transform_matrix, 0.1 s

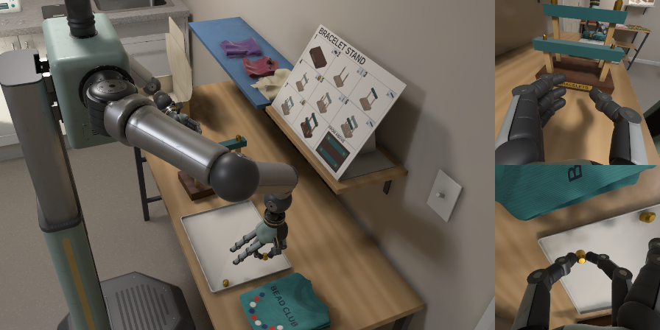R 429 -379 65, -3 6 -100, -98 20 4, 12, tips 0 -10 144, 23 102 130, 0 20 146, -23 102 130. L 386 231 90, 20 -94 -26, -98 -21 0, 36, tips 0 28 144, 23 -26 147, 0 -26 146, -23 -26 146. Base. Camera -21 -1181 1113, 33 72 -61, 92 -39 3
right matrix: -0.201 -0.979 -0.031 0.429 -0.978 0.199 0.057 -0.379 -0.049 0.042 -0.998 0.065; gripper: 0.012; thumb: 0.000 -0.010 0.144; index: 0.023 0.102 0.130; middle: 0.000 0.020 0.146; ring: -0.023 0.102 0.130
left matrix: 0.054 -0.978 0.202 0.386 -0.254 -0.209 -0.945 0.231 0.966 0.000 -0.259 0.090; gripper: 0.036; thumb: 0.000 0.028 0.144; index: 0.023 -0.026 0.147; middle: 0.000 -0.026 0.146; ring: -0.023 -0.026 0.146
base: 0.000 0.000 0.000

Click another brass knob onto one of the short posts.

right matrix: -0.206 -0.978 -0.036 0.424 -0.977 0.204 0.055 -0.356 -0.046 0.046 -0.998 0.084; gripper: 0.000; thumb: 0.000 -0.001 0.141; index: 0.023 0.101 0.130; middle: 0.000 0.008 0.142; ring: -0.023 0.101 0.129
left matrix: 0.055 -0.978 0.202 0.386 -0.253 -0.209 -0.945 0.231 0.966 0.000 -0.259 0.090; thumb: 0.000 0.029 0.144; index: 0.023 -0.026 0.146
